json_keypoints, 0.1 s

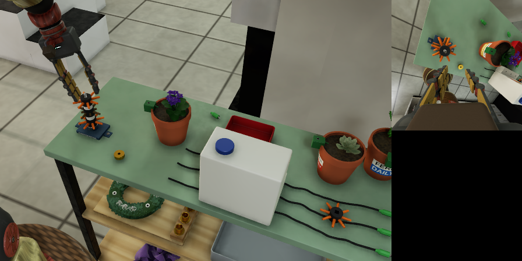R 540 244 213, 4 -29 -96, 55 -79 27, 48. Base. Camera -65 -453 914, 62 34 -70, 49 -87 1
{"arm": {"points": [535.7, 279.1, 328.0, 521.8, 270.8, 204.4, 558.7, 217.0, 222.4]}, "base": [0.0, 0.0, 0.000]}

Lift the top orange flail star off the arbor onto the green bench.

{"arm": {"points": [550.0, 281.1, 328.8, 536.1, 285.5, 205.0, 565.6, 226.0, 218.1]}, "base": [-0.1, 0.0, 0.000]}
